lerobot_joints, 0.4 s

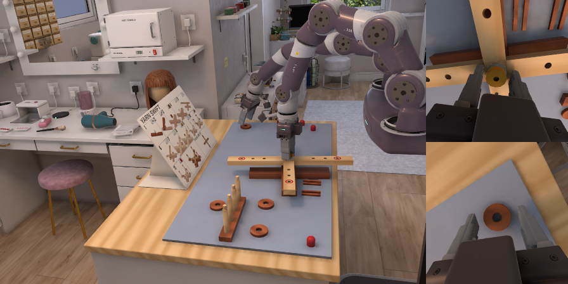R joints 24 74 14 41 2 30 -5, 639 -441 50, 35 -14 -93, -35 -94 1, 66. L joints -28 30 35 91 0 23 -165, 396 13 100, 0 0 -100, 21 98 0, 44. Torso joints 782. Base. Camera 269 1273 703, 28 -88 -40, -96 -26 -8
{"right_j1.pos": 23.8, "right_j2.pos": 74.1, "right_j3.pos": 13.7, "right_j4.pos": 40.6, "right_j5.pos": 1.8, "right_j6.pos": 29.7, "right_j7.pos": -5.1, "right_grip.pos": 70, "left_j1.pos": -27.5, "left_j2.pos": 29.8, "left_j3.pos": 35.3, "left_j4.pos": 91.5, "left_j5.pos": 0.3, "left_j6.pos": 23.5, "left_j7.pos": -165.0, "left_grip.pos": 46, "t1.pos": 782.3, "forward.pos": 0.0, "left.pos": 0.0, "turn_left.pos": 0.0}

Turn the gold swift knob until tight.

{"right_j1.pos": 23.8, "right_j2.pos": 74.1, "right_j3.pos": 13.7, "right_j4.pos": 40.6, "right_j5.pos": 1.8, "right_j6.pos": 29.7, "right_j7.pos": -5.1, "right_grip.pos": 70, "left_j1.pos": -27.6, "left_j2.pos": 29.8, "left_j3.pos": 35.2, "left_j4.pos": 91.6, "left_j5.pos": 0.5, "left_j6.pos": 23.7, "left_j7.pos": -141.5, "left_grip.pos": 46, "t1.pos": 782.3, "forward.pos": 0.0, "left.pos": 0.1, "turn_left.pos": 0.0}
